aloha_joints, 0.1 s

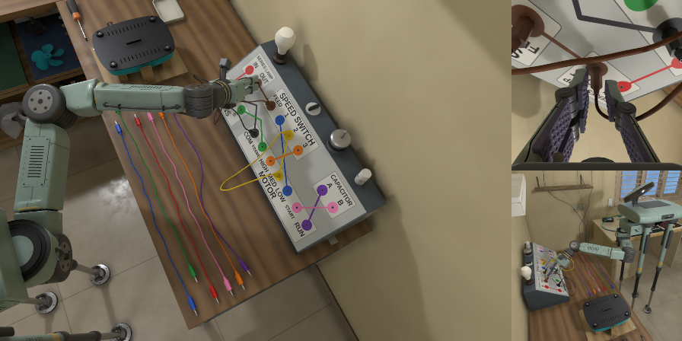R joints -71 102 81 100 -54 -64 88, 891 245 154, 78 33 -53, -57 71 -41, 18. Torso joints 556. Base. Camera 531 -303 1008, 26 31 -91, 88 -46 10
[-1.232, 1.786, 1.417, 1.741, -0.946, -1.112, 1.541, 0.15, 0.556, 0.000, 0.000, 0.000]

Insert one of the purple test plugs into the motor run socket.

[-1.256, 1.800, 1.395, 1.778, -0.963, -1.132, 1.535, 0.15, 0.556, 0.000, 0.000, 0.000]
